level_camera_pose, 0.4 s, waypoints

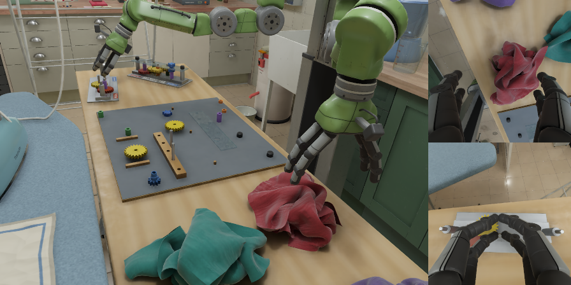R -401 376 1169, -55 81 -19, -32 0 95, 0, tips 18 -8 146, 18 5 146, -18 10 148, -18 -10 147. L 231 332 493, 0 100 0, -100 0 -9, 126, tips 18 74 147, 18 -74 147, -18 -74 147, -18 74 147. Base. Camera 454, 2 49 87, 100 -4 0
R400594542445581481468500595000t500500500i500500500m500500500r500500500 L558583373500600500400500491126t500500500i500500500m500500500r500500500 B500500500

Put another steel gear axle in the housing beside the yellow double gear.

R400595542445581481466500594012t500492501i500510501m500505499r500495499 L558583373500600500400500492126
